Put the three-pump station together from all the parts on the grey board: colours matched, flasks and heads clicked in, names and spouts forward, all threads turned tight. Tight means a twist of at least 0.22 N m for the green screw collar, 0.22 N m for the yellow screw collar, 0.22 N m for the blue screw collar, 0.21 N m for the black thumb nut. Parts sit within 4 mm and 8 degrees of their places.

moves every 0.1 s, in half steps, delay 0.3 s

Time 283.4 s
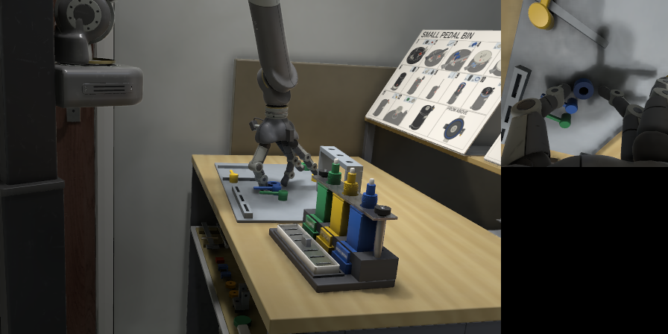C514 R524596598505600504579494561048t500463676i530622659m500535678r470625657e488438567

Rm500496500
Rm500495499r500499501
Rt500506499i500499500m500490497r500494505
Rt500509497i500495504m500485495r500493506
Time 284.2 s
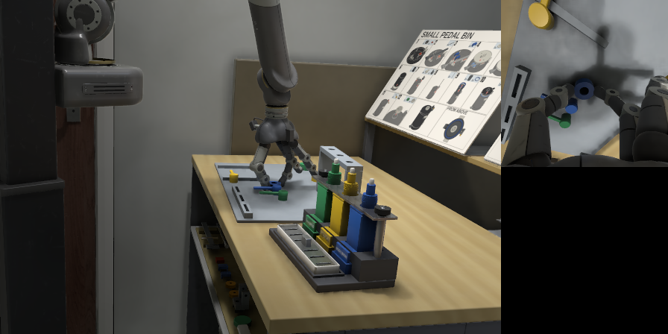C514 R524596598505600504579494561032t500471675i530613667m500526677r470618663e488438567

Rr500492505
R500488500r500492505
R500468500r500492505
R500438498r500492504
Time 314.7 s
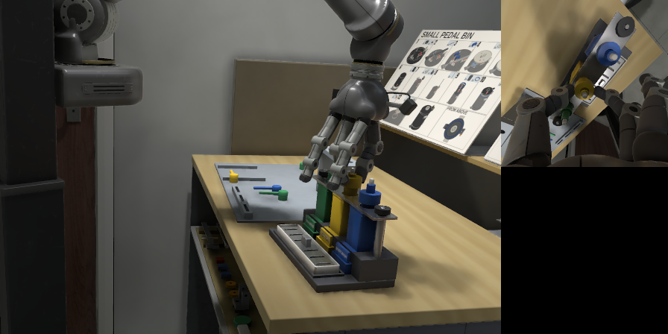C514 R555561492496600495431494428032t500471675i530601673m500526678r470600674e490438543

R500502500t500497500m500503500
R499502496504500499500t500497500m500503500
R499500488509500494500m500502500
R500498473508500492500t500498500i500506496m500502500r500507496
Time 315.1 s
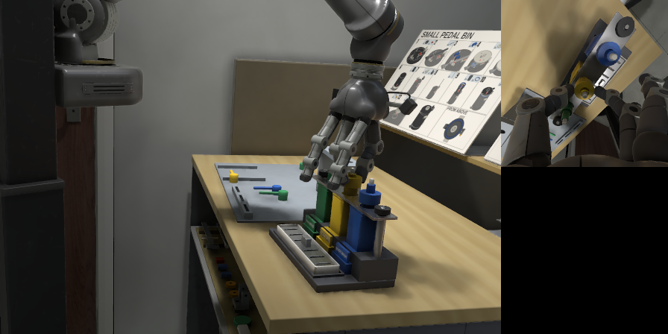C514 R555561492496600495431494428036t500469676i530603672m500528678r470603672e490438543

R504498462i500513492r500512492
R500500455r500512493
R488500454
R473500461t500504499
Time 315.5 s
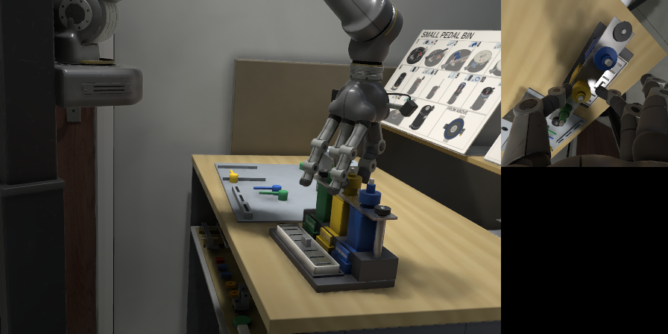C514 R555561488500600500431500428044t500464676i530609669m500531678r470609669e490438538

R459500472r500501499
R453502492t500506499r500500499
R455500508i500501499r500501498
R458500525r500501499
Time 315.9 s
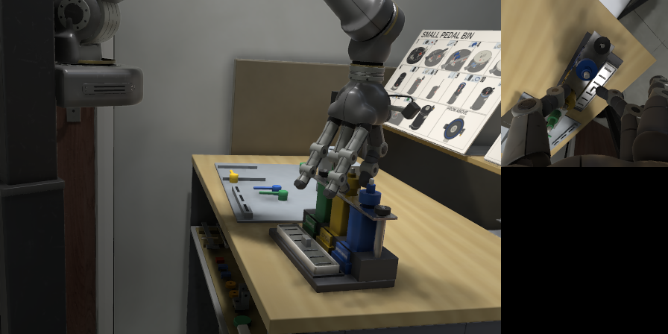C514 R551561479500600500430500428043t500464676i530616664m500531678r470616665e489437533

R469500537t500499500r500501499
R485502544t500497501r500501499
R502502547t500496501r500501499
R518500543t500495501
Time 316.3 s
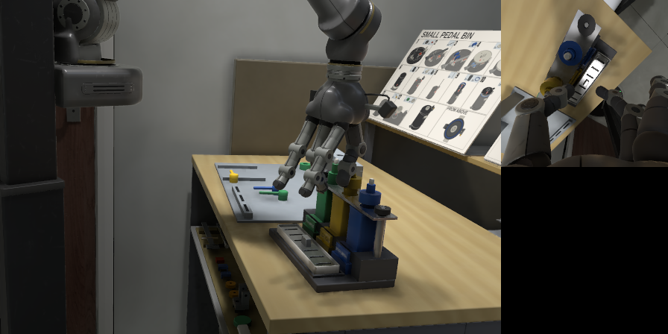C514 R542561483500600500430500428038t500470675i530617664m500531678r470611668e485432536

R532500536t500494501r500504497
R544502521t500493502r500505496
R550502503t500492502
R548500483
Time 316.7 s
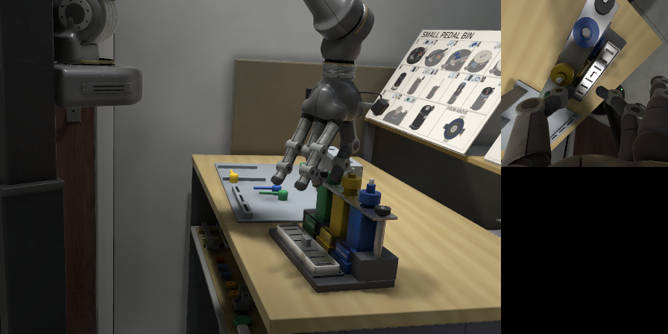C514 R544561492500600500431500428037t500470675i530617663m500531678r470608670e485431540

R538502469t500496500r500507495
R522500462t500499500
R507498458
R493500459t500503500r500505496e497502470
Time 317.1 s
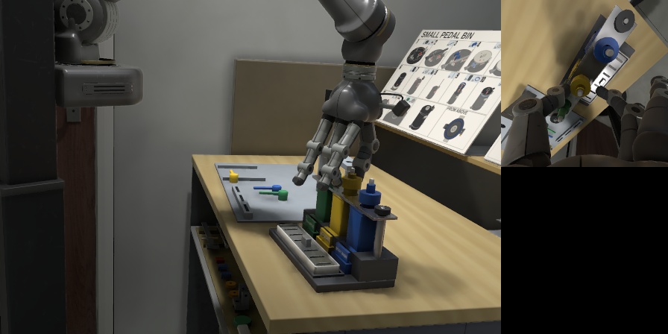C514 R554562490499600500431500428046t500462677i530617663m500531678r470608670e489437539

R477500462t500504499r500505496
R463498471t500506499
R452500486t500507499
R450500507t500506499
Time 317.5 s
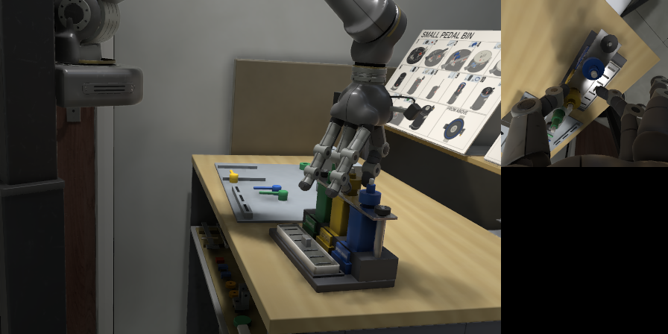C514 R554562481500600500430500428048t500460677i530617663m500531678r470611668e490438534

R455500526t500504499
R469500537r500505496
R483502545
R500502547t500498501
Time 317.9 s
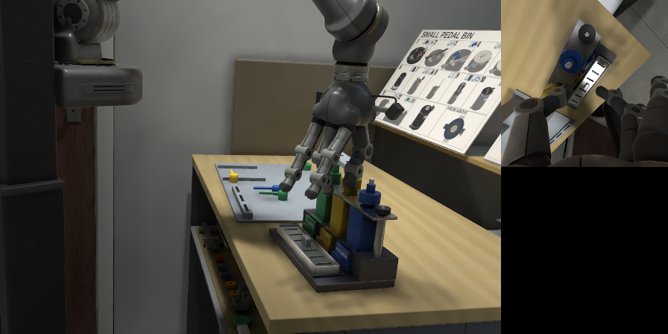C514 R544561480500600500430500429039t500469675i530617663m500531678r470611668e485433534

R516500544t500496501
R529500539t500494501
R542500526t500492502
R549500508t500491502
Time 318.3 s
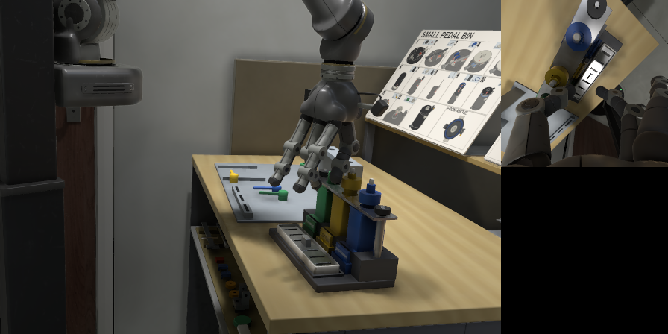C514 R543562489500600500430500428035t500473674i530617663m500531678r470611668e484431539

R550500487t500492502
R539500471t500495501
R524500462t500498500
R509500459t500500499
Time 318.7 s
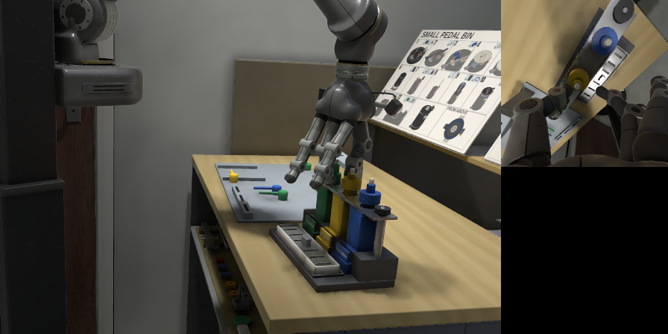C514 R552562492500600500431500428044t500464676i530617663m500531678r470611668e488435540

R495500458t500502499
R479500462t500504499
R467500470t500505500
R456500487t500507499
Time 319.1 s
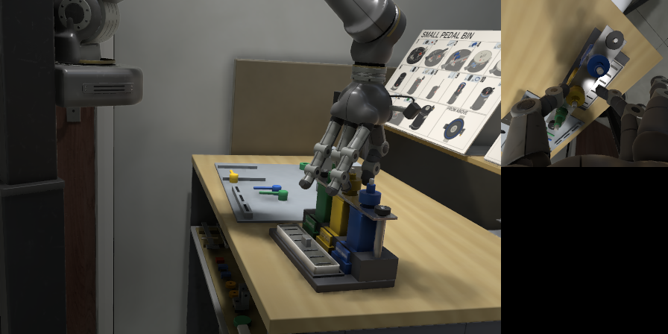C514 R555562483500600500431500428047t500460676i530617663m500531678r470611668e490439535

R452500504t500508499
R454500524t500506499
R465500538
R481500543
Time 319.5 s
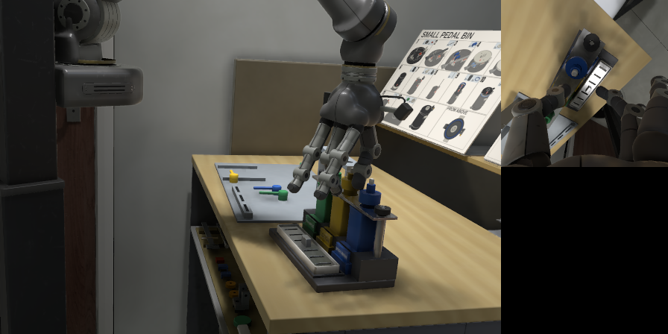C514 R548562478500600500430500429042t500465676i530617663m500531678r470611668e488437533

R498500546t500499501
R513500542t500497501
R527500539t500494501
R540500526t500492502
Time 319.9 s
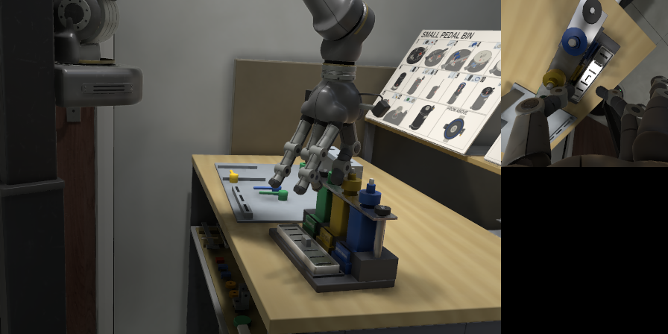C514 R542562487500600500430500428036t500472675i530617663m500531678r470611668e484431538

R547500508t500491502
R546500488e518522488
R539502473t500495501
R527500463t500498500
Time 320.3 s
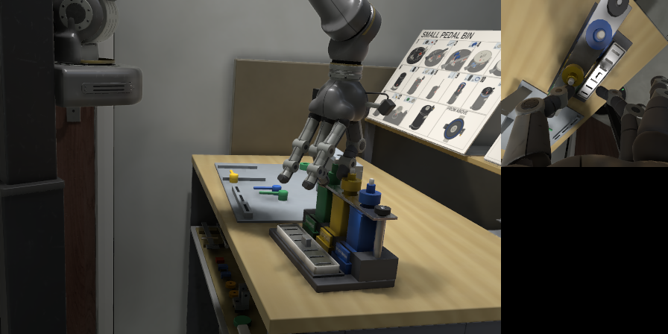C514 R549561493500600500431500428041t500467676i530617663m500531678r470611668e487433541

R513500458
R502498465t500503499
R500500482
Rt500505499
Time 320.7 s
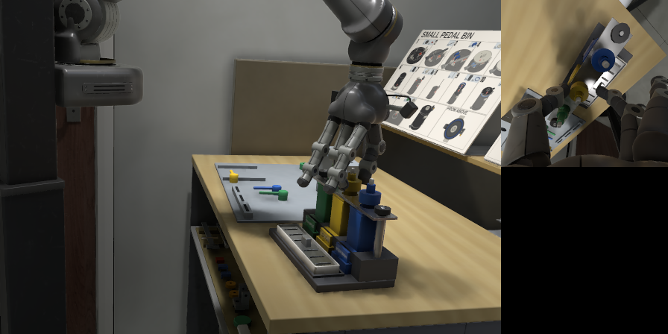C514 R555562486499600500431500428047t500461677i530617663m500531678r470611668e490438536

Rt500506499
Rt500506499
R492498492t500506499
R481498478t500506499
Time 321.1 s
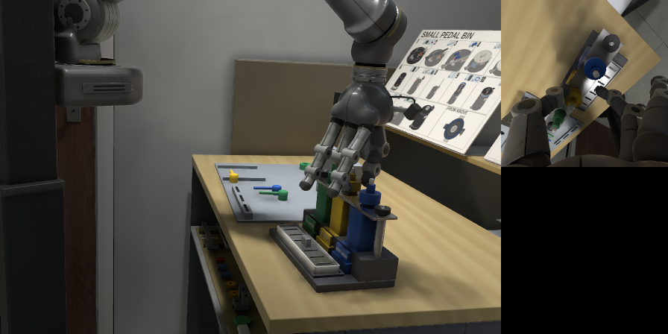C514 R555562484500600500430500428046t500462676i530617663m500531678r470611668e490439535

R467500472t500507499
R455500483
R453500502t500506499
R457500520t500503499
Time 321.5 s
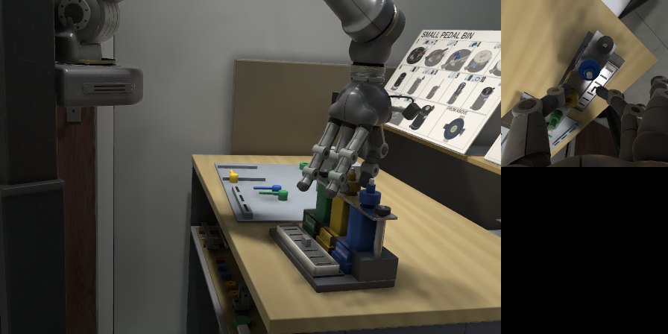C514 R552562480500600500430500428043t500465676i530617663m500531678r470611668e489438533

R468500530t500500499i500501499
R480500537t500497501i500503497
R495500542t500496501i500504497r500513490
R511498541t500496501i500504497
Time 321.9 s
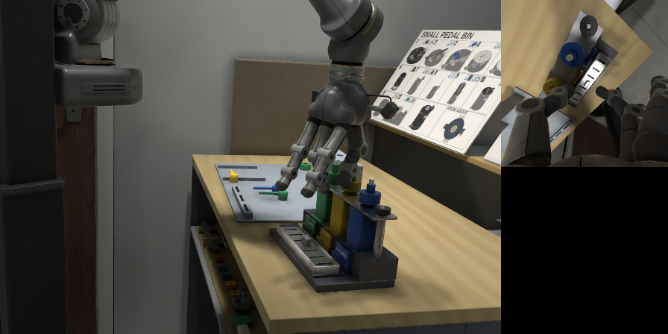C514 R543562482500600500430500428037t500470675i530617663m500531678r470611668e485432535

R527500537t500494501r500510492
R540500526t500493502i500501499
R547500510t500492502
R545502492r500501499
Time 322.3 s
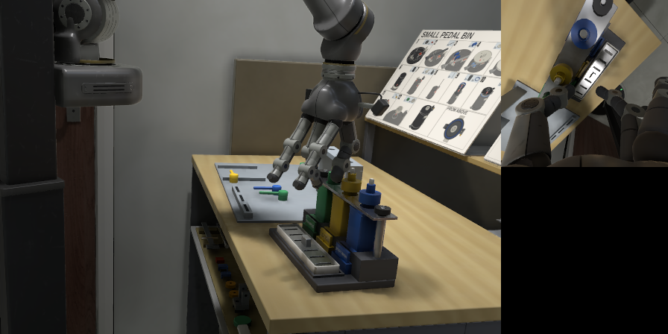C514 R544562491500600500431500428037t500471675i530621660m500531678r470621661e484431540

R538506488498500500500t500495501
R524512497493502506500r500499500
R512512508493502506500t500499500
R506506507497500503500t500502499r500501499
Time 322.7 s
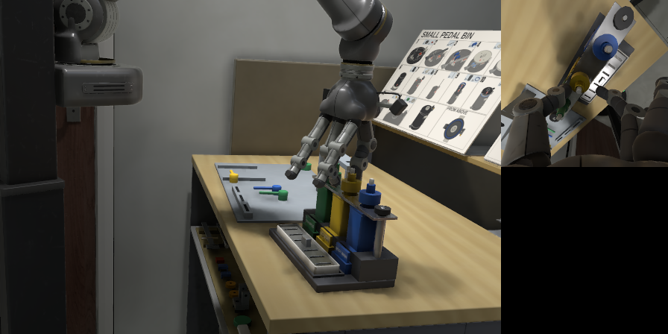C514 R553562491499600500431499428045t500463677i530622659m500531678r470623659e489436540

R500502500t500503499i500502499m500501500r500502498
Ri500502498r500502498
R500500500r500502499
Ri500502498
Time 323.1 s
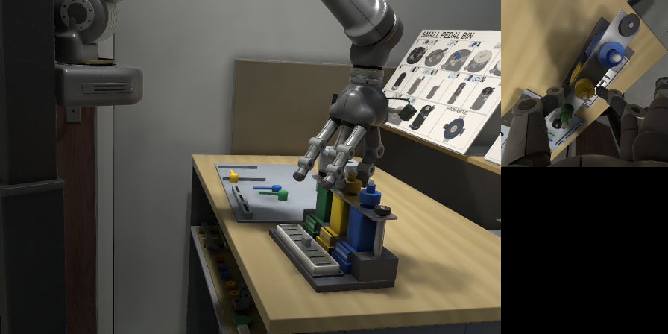C514 R554564492496600497430495428044t500464676i530623658m500531678r470623658e491439543

hold
Rt500505500i500504496m500495500
hold
Rm500495500
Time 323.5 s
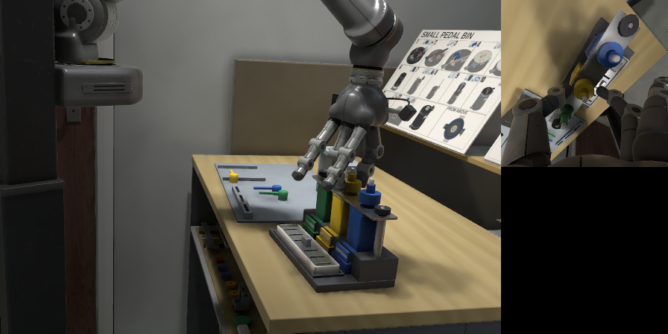C514 R554564492496600497430495428044t500465676i530622660m500532678r470625657e491439543

R500500500500502500500t500505500m500495500
Rt500499500m500495500
Rt500504499i500504496m500493498
R500500500500502500500t500512496i500501499m500481493r500496503
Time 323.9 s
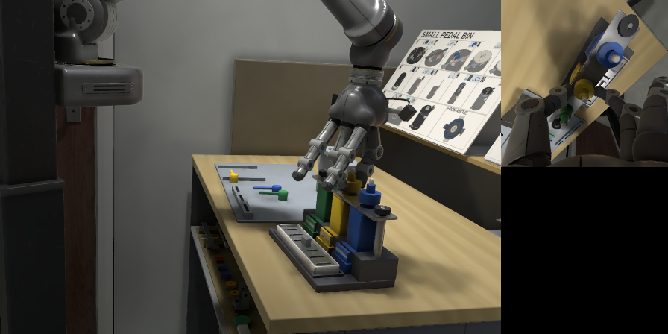C514 R554564492496600497430495429034t500469676i530620661m500527678r470625657e491439543

R500500500500504500500t500521493i500498502m500470487r500492506
R500500500500508500500t500522492i500495504m500469486r500493506
R500498500500516500500t500522492i500494505m500468486r500492506
R500498500500526500500i500493505r500492506
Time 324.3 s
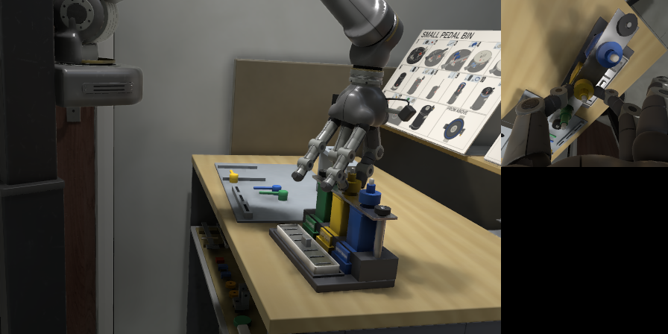C514 R554564492496600497429495430031t500470675i530617663m500525678r470620661e491439543

R500498500500532500500r500492506
R500498500500536500500i500497502r500492505
R500498500498538500500r500492505e504506507
R500498500498536500500r500493504
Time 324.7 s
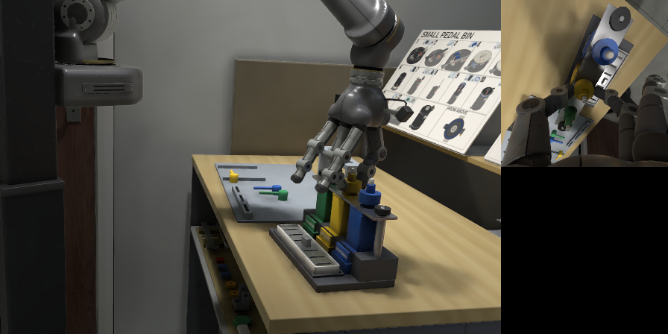C514 R554564492496600498418495443031t500471675i530608670m500525678r470611668e492440544

R500498500500530500500r500493504
R500498500500520500500
R500498500500510500500
hold
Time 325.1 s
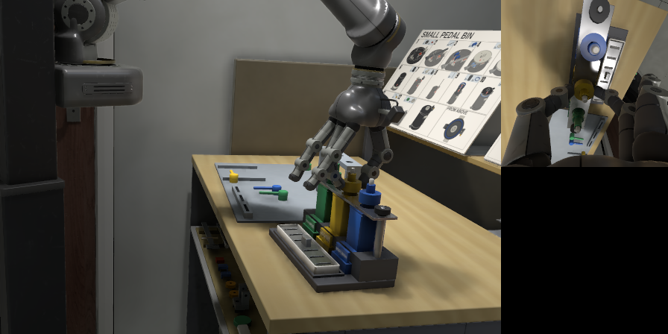C514 R554564492495600498406495465031t500471675i530606672m500525678r470602673e493442546

hold
R501498496500516500500
R501498496500530500500
R499498496500522500500
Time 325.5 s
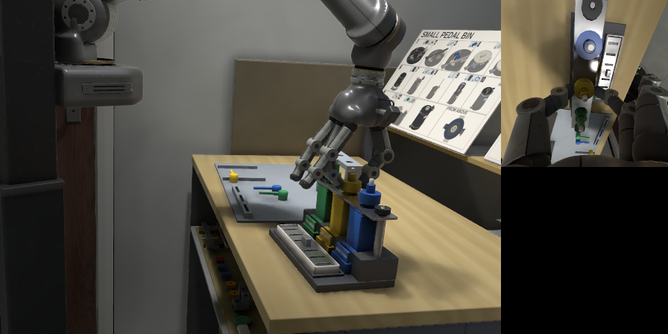C514 R554564492495600499405495469031t500471675i530606672m500525678r470599675e493442546

hold
hold
R499500496498518500500
R499500496498530500500
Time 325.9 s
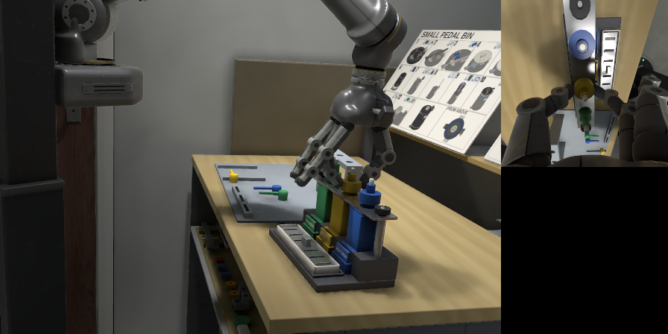C514 R554564492495600500402495482030t500471675i530606672m500525678r470599675e494443547

R500498498500522500500
hold
hold
hold
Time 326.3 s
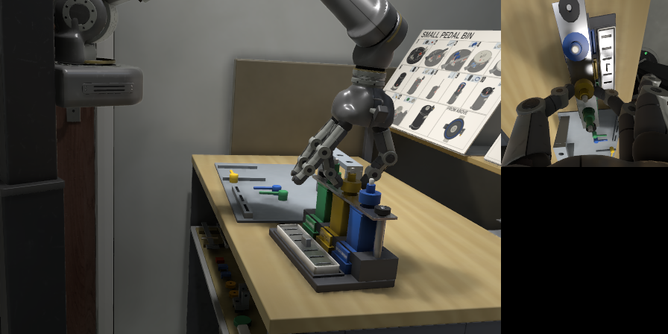C514 R554564492495600500400495495030t500471675i530606672m500525678r470599675e494444548

hold
hold
R498498500
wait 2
R498498500500518500500
R498498500500532500500
R498498500500524500500
R500498498500510500500
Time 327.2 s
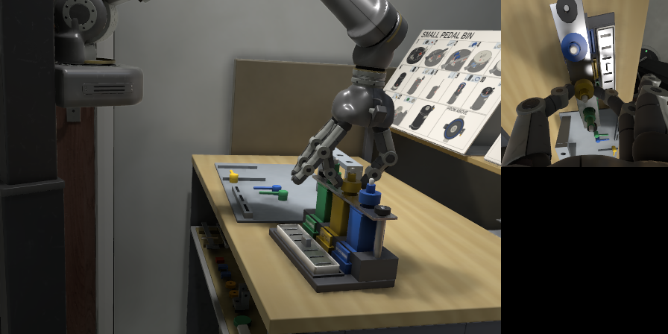C514 R554564492495600500400495497030t500471675i530606672m500525678r470599675e495444548

hold
hold
Rt500516495i500501499m500475491r500499500
Rt500506499i500501500m500491498
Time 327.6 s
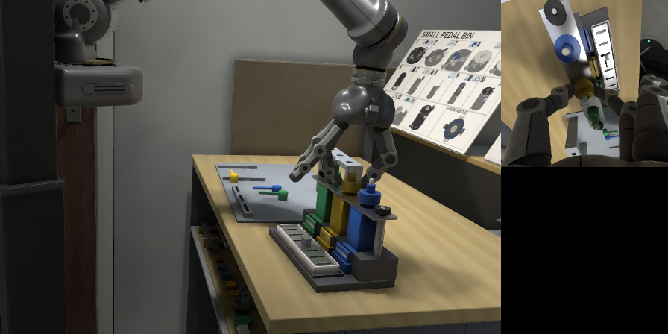C514 R554564492495600501401495509030t500471675i530606672m500525678r470599675e495445549

Rt500499500m500501500r500501500
Rt500498500i500502499m500502500r500501500
R498500500t500497499i500501500m500503499
Rt500496499i500499501m500503499
Rt500496500i500508494m500505500r500512493
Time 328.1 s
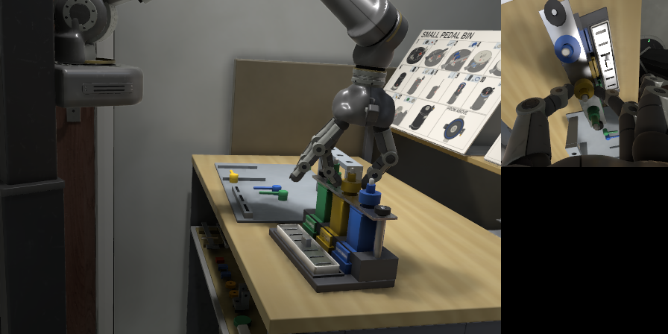C514 R554563492495600501401495509035t500469676i530606671m500527678r470600675e495445549

Rt500496500i500512491r500518488
Rt500499501i500509493r500517488
Ri500511491r500511491
Ri500508493r500509493
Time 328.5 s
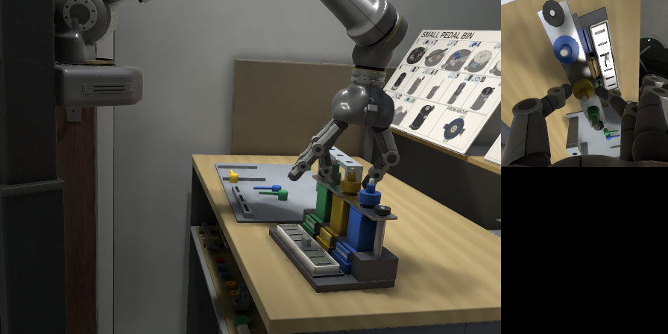C514 R554563492495600501401495510043t500465675i530612667m500532678r470609669e495445549

Ri500507494r500506495
Rr500504497
R500502500
Rr500503497
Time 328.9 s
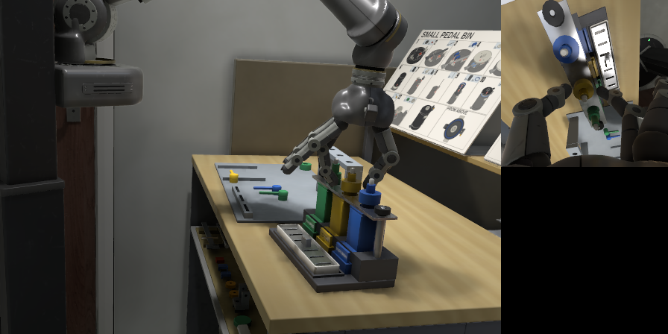C514 R554564492495600501401495510044t500465676i530623658m500533678r470624658e495445549

Rr500502498
R500488502t500498500m500503500
R500468502
R500450518500496500500t500498500r500503497
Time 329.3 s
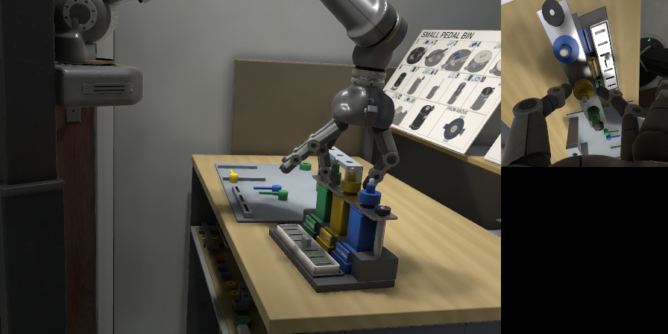C514 R554564492495600501401495510044t500465676i530624657m500533678r470623659e495445549

R500438547500490500500
R499444578500482500500
R498466605500476500500
R497490619500472500500
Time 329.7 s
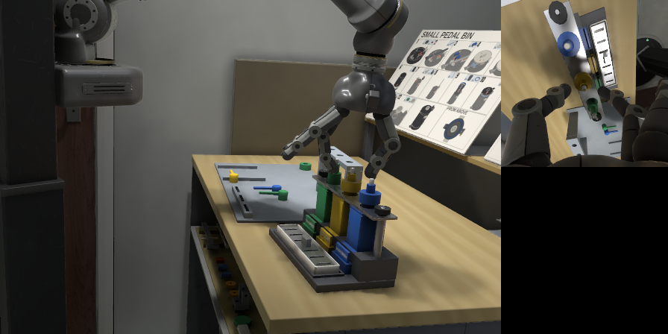C514 R554554497495600501400495507049t500463676i530624657m500535678r470623659e491439553

R498502623500472500500
R498508621500472500500
R498510621500470500500e474486542
R500510621500470500500
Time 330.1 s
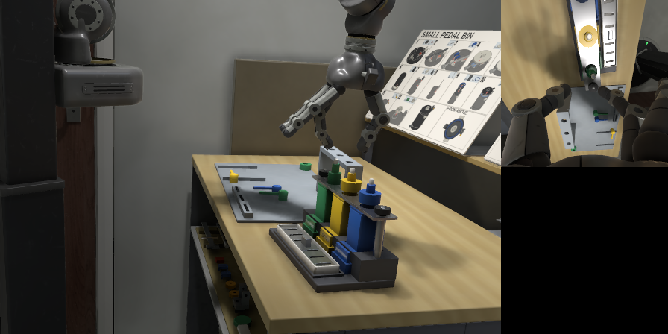C514 R554550522496600500401496487049t500463676i530624657m500535678r470623659e483432565

R499510619500472500500
R498512621502472500500
R498512621502472500500
R498510621500472500500
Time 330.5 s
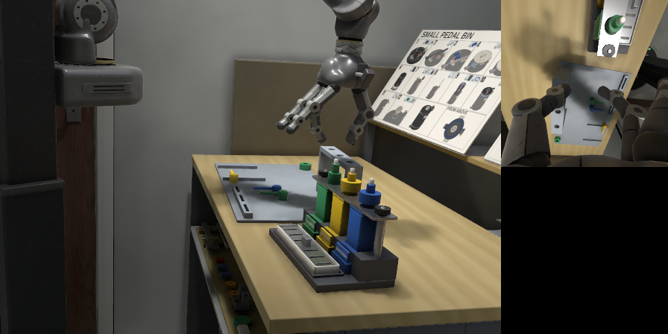C514 R554552548496600498406496465049t500463676i530624657m500535678r470623659e477429575

R498510621500472500500
R498512621500472500500
R497512619500472500500
R498510621500472500500
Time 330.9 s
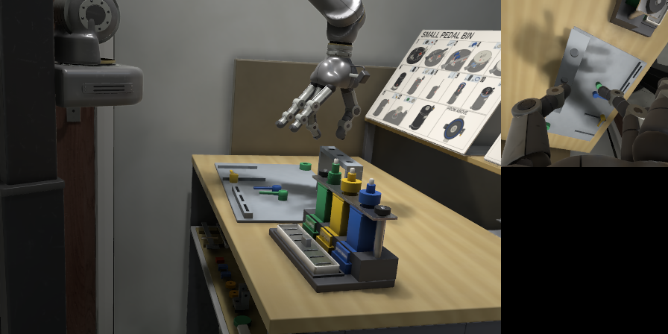C514 R553555575497600498416496446049t500463676i530624657m500535678r470623659e474431585

R498510621500472500500
R500510621502472500500
R498512621502472500500
R497510619500472500500
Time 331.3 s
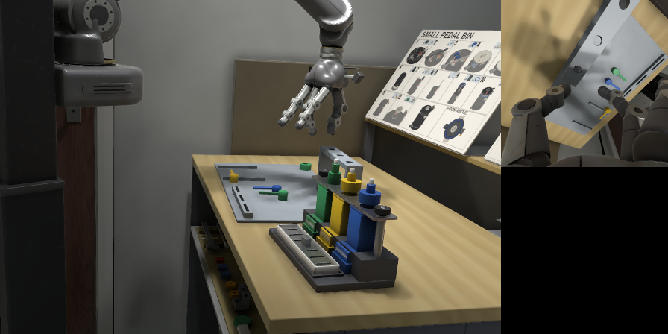C514 R553557602497600496430495429049t500463676i530624657m500535678r470623659e471436596

R498510621500472500500
R500514621502472500500
R499520619502472500500
R500534611500472500500
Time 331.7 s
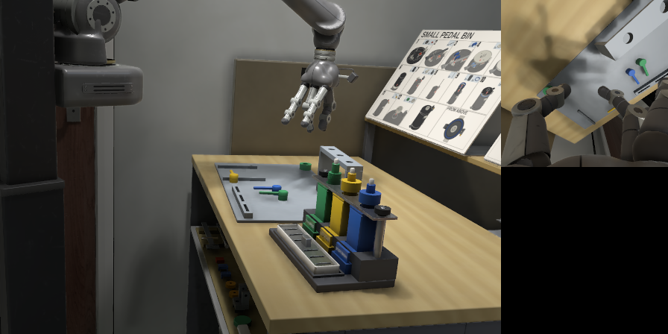C514 R552559628497600495447495416049t500463676i530624657m500535678r470622659e471444605

R498554605500474500500
R500572582502480500500
R499582553502488498500
R502572526502494498500
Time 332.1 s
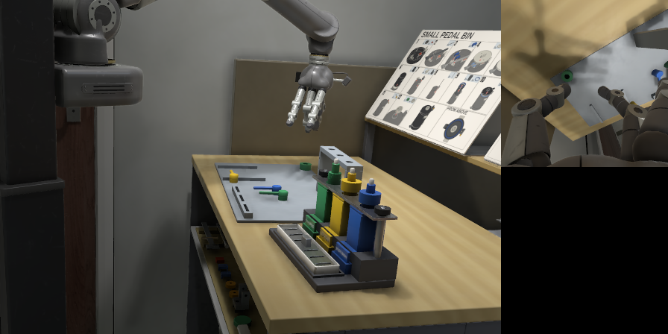C514 R552567653498600494466494406049t500463676i530624657m500535678r470622659e473460614

R502552508
R502532500
R502516498
hold
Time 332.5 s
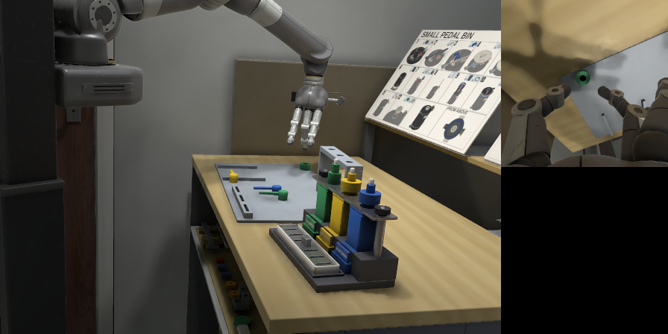C514 R552582661499600494472494404049t500463676i530624657m500535678r470622659e476473617

R500502500
hold
hold
hold
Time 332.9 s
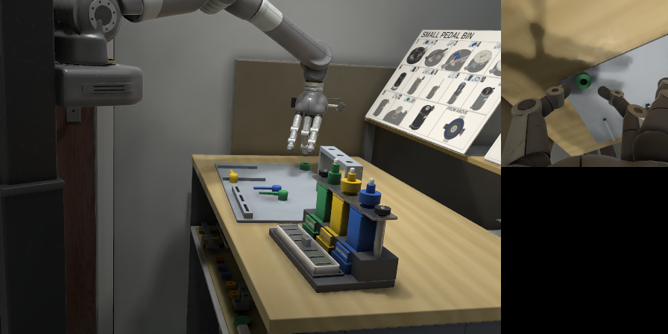C514 R552584661499600495472495404049t500463676i530624657m500535678r470622659e476474617

R498512498
R498528498
R498540498
R500542500
R500534500
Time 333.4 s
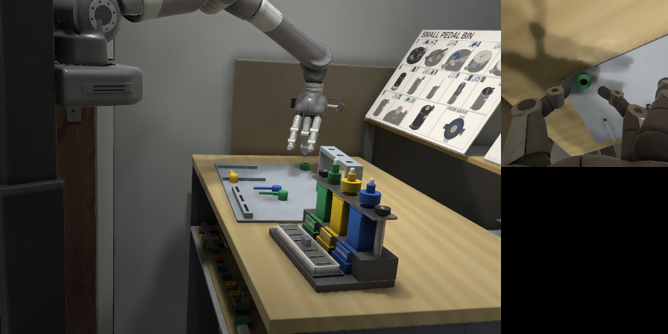C514 R551586661499600495471495404049t500463676i530624657m500535678r470622659e476476618

R500522500
R500512500
R500506500
hold
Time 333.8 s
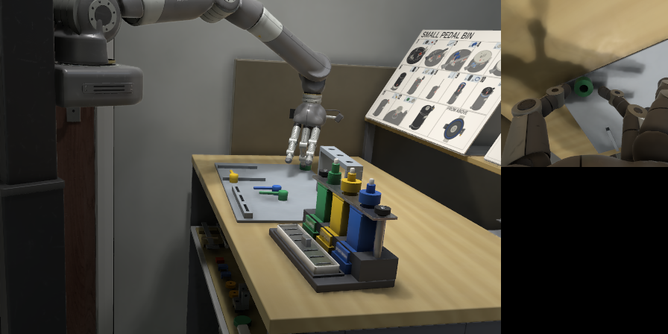C514 R551594661499600495471494404049t500463676i530624657m500535678r470622659e478481618

hold
hold
Rt500505500m500495500r500502498
hold
